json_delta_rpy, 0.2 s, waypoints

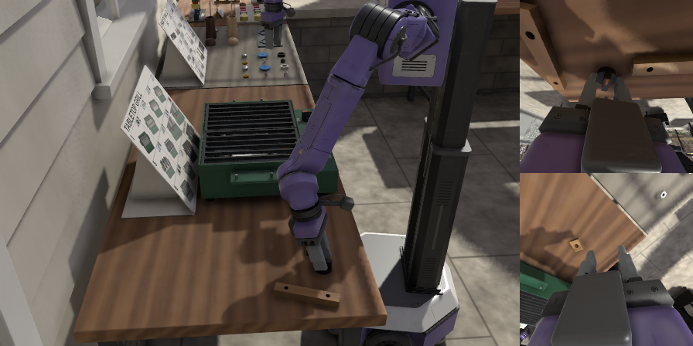R 479 -350 197, 0 0 -100, -48 -88 0, 42. L 260 630 30, -29 5 -96, -18 -98 0, 34. Base. Camera 265 1513 814, 12 -84 -53, -99 -13 -2

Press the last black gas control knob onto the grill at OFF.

{"right": {"position": {"x": 0.0, "y": 0.2, "z": 0.1}}, "left": {"position": {"x": -0.7, "y": -0.5, "z": -0.2}, "grip": 0.00}, "base": {"forward": -0.1, "left": 0.0, "turn_left": 0.0}}
